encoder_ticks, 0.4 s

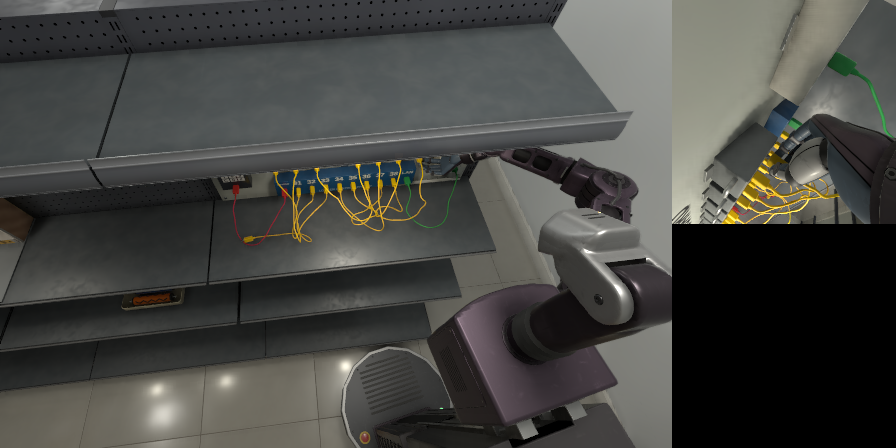R joints 77 54 -88 85 118 -40 124, 594 -148 1250, 43 90 -6, 7 -10 -99, 7, tips 12 28 105, 16 49 106, 0 47 106, -10 42 101, -23 42 92. Torso joints 940. Base. Camera 33 276 2001, 48 -14 -87, -29 -96 -1
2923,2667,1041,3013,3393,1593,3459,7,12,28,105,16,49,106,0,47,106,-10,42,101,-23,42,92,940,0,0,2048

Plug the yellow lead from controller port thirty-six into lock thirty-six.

2922,2653,1047,2987,3400,1584,3448,0,18,68,83,16,25,95,4,35,100,-10,39,100,-23,41,92,940,0,0,2048
